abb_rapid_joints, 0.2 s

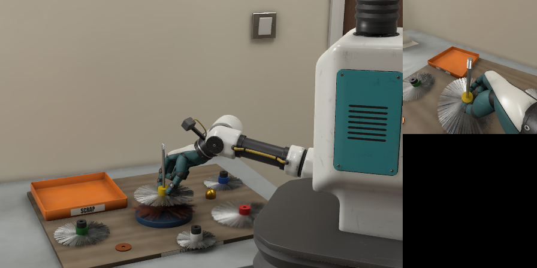R joints 7 34 95 31 -53 50, 534 -399 852, 31 43 -85, 81 -58 0, 15, tips 15 26 124, 15 68 125, 7 43 74, -10 40 66, -21 39 60. Torso joints 358. Base. Camera -97 1001 1468, 34 -89 -29, -93 -36 0
MoveAbsJ [7.5,34.0,95.2,31.2,-52.8,50.1], vmax, fine, tool0;
g_MoveTo 14.5;
Set_thumb [15.2,26.0,124.4];
Set_index [14.9,67.7,125.1];
Set_middle [6.6,43.4,73.7];
Set_ring [-9.9,40.4,65.7];
Set_little [-21.4,39.3,59.7];
Set_torso [358.4];
Set_base [0.0,0.0,0.0];

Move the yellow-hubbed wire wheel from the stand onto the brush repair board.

MoveAbsJ [7.5,34.0,95.2,31.2,-52.7,50.1], vmax, fine, tool0;
g_MoveTo 10.9;
Set_thumb [15.2,30.0,123.4];
Set_index [15.9,64.8,124.1];
Set_middle [6.3,43.3,73.6];
Set_ring [-9.9,40.5,65.5];
Set_little [-21.4,39.3,58.7];
